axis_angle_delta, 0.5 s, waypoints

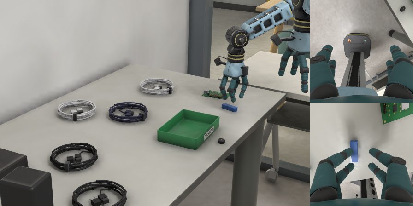R 326 -541 52, 0 0 -100, -84 -55 1, 31, tips 19 -24 131, 19 24 131, -19 24 131, -19 -24 131. L 343 -65 283, 0 0 -100, 0 -100 0, 112, tips 19 66 131, 19 -66 131, -19 -66 131, -19 66 131. Camera 1026 1110 743, -22 -90 -38, -97 23 1

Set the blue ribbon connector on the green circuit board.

right position: 1.3 1.1 0.0; rotation: -0.16 0.17 0.97 0.2; gripper: 3.1; thumb: 0.0 0.0 0.0; index: 0.0 0.0 0.0; middle: 0.0 0.0 0.0; ring: 0.0 0.0 0.0
left position: -0.1 0.0 0.0; rotation: -0.59 -0.71 -0.39 0.1
